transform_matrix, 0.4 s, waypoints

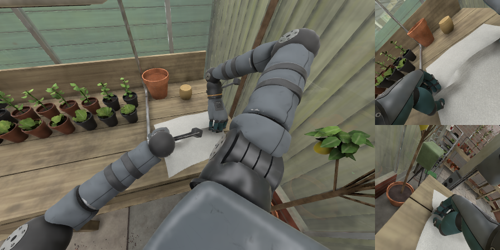R 165 -452 18, 0 0 -100, -70 71 0, 0, tips 15 45 121, 20 58 124, 4 59 123, -12 56 122, -27 58 109. L 301 -249 15, 1 -1 -100, -79 62 -1, 25, tips 15 -29 124, 21 -68 125, 4 -68 125, -12 -66 122, -28 -68 109. Camera 93 -70 467, 34 -55 -77, -85 -52 0
right matrix: -0.714 -0.700 0.002 0.165 -0.700 0.714 0.000 -0.452 -0.001 -0.001 -1.000 0.018; gripper: 0.000; thumb: 0.015 0.045 0.121; index: 0.020 0.058 0.124; middle: 0.004 0.059 0.123; ring: -0.012 0.056 0.122; little: -0.027 0.058 0.109
left matrix: -0.619 -0.786 0.010 0.301 -0.786 0.619 -0.010 -0.249 0.001 -0.014 -1.000 0.015; gripper: 0.025; thumb: 0.015 -0.029 0.124; index: 0.021 -0.068 0.125; middle: 0.004 -0.068 0.125; ring: -0.012 -0.066 0.122; little: -0.028 -0.068 0.109

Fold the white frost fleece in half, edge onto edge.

right thumb: 0.017 0.054 0.117; index: 0.021 0.051 0.122; middle: 0.004 0.057 0.123
left matrix: -0.618 -0.786 0.007 0.301 -0.786 0.618 -0.003 -0.248 -0.002 -0.007 -1.000 0.011; gripper: 0.000; thumb: 0.017 -0.047 0.118; index: 0.020 -0.058 0.123; middle: 0.004 -0.063 0.123; ring: -0.012 -0.062 0.122; little: -0.028 -0.065 0.109
